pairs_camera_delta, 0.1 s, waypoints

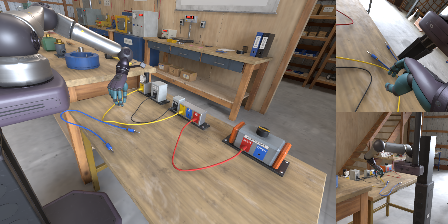R -227 -49 790, -2 88 48, -24 46 -85, 24, tips 15 27 124, 24 66 125, 6 66 125, -10 40 66, -22 39 59. Base. Camera 460, 9 -86 -49

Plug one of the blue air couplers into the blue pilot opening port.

position x=+31 y=+23 z=-56 rotation rx=+0.1 ry=-0.2 rz=-0.1 grip=-5 thumb thumb_x=+0 thumb_y=-1 thumb_z=+0 index index_x=+0 index_y=-1 index_z=+0 middle middle_x=+0 middle_y=+1 middle_z=+0 ring ring_x=+0 ring_y=+0 ring_z=-1 little little_x=+0 little_y=+0 little_z=-1 | base forward=+0 left=+0 turn_left=+0.0
